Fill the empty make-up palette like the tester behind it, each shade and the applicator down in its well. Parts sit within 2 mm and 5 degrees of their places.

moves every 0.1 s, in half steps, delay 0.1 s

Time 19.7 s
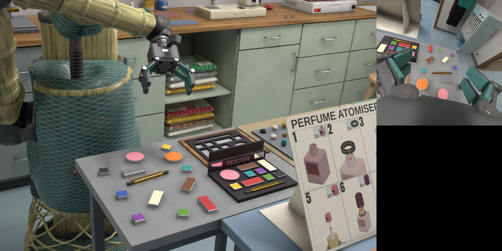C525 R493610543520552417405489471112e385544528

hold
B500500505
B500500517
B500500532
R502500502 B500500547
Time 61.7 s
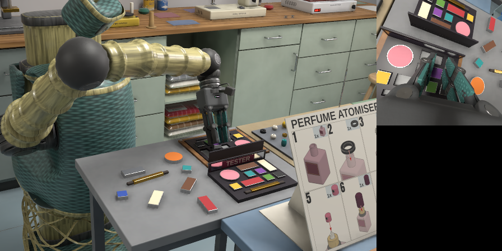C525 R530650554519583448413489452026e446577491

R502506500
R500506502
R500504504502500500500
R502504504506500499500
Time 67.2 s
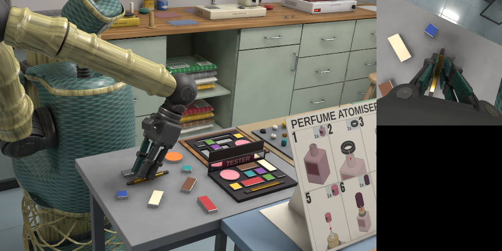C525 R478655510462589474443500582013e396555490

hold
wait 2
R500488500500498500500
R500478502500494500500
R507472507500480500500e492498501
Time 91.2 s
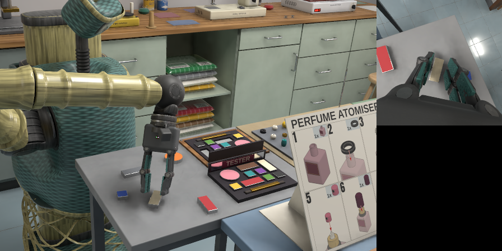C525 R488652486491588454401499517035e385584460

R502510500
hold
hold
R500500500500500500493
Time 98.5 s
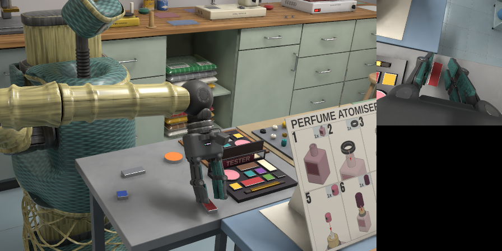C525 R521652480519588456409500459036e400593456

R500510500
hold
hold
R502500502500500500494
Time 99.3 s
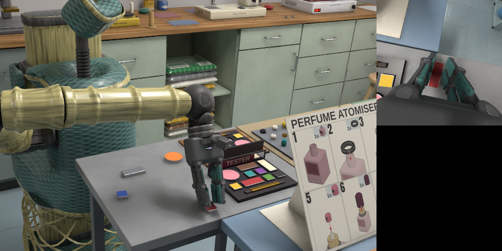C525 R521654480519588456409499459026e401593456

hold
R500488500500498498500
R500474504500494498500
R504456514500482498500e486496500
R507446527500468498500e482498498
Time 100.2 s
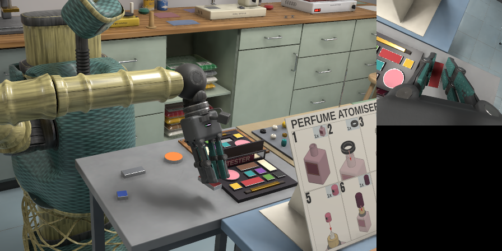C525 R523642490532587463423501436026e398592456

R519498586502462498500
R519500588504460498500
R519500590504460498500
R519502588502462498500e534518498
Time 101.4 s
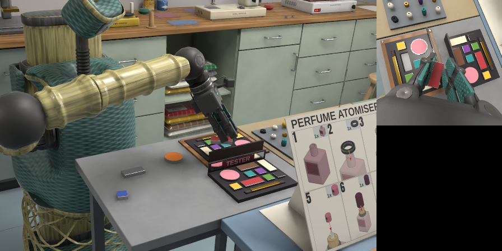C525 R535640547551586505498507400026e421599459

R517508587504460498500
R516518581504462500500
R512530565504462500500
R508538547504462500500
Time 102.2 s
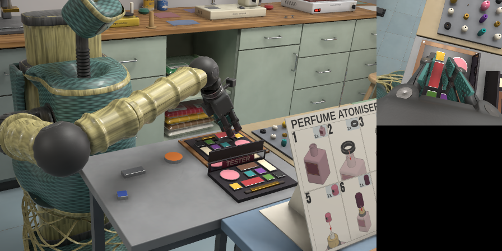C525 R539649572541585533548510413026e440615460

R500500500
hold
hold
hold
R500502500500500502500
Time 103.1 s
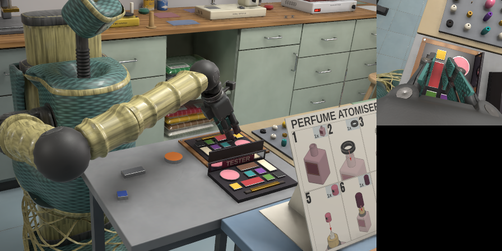C525 R539651572540585534549512413026e440617460

R498504496
R500504496498500504500
R502506500497500506500
hold
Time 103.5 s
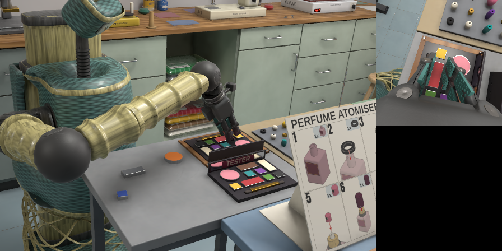C525 R539652571538586533549512414026e441617460

hold
hold
R500500500498500500506
hold
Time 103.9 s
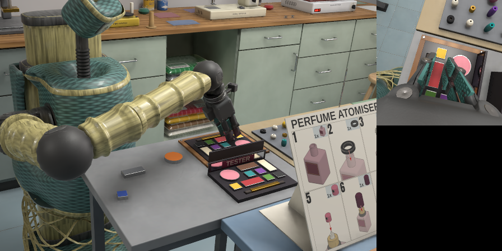C525 R539652571536588532549512414026e442616461

hold
hold
R500500500
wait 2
R500488500
R498472500500500500510e500496502
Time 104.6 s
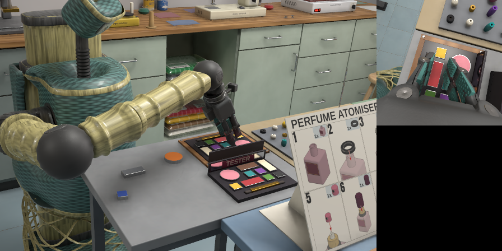C525 R539653571536588532549511413032e442616461

R494450499
R487436495500500500519
R474422487
R461420479500500500515
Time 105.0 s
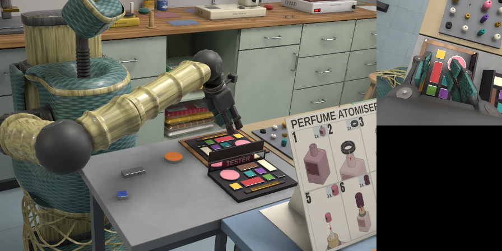C525 R538643571536588532549511413054e440612461

R452430474
R448446472
R457464477
R470476484
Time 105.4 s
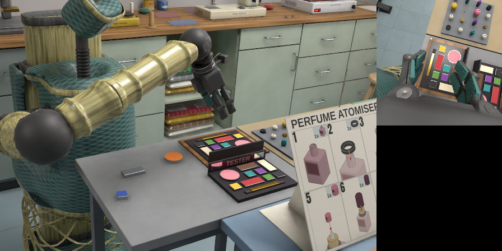C525 R528628565536588532549511413069e430606459

R485488492
hold
hold
hold
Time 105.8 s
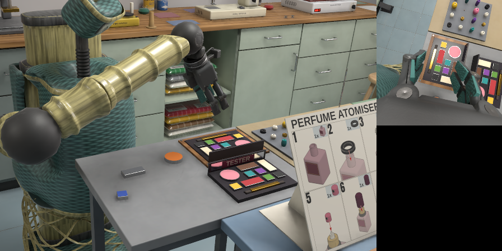C525 R524625563536588532549511413069e426606457

hold
hold
hold
hold
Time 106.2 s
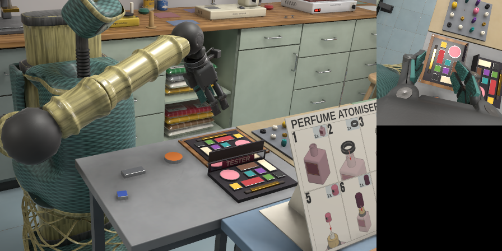C525 R524625563536588532549511413069e426606457

hold
hold
hold
hold
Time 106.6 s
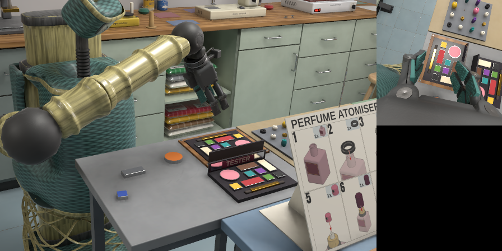C525 R524625563536588532549511413069e426606457

done
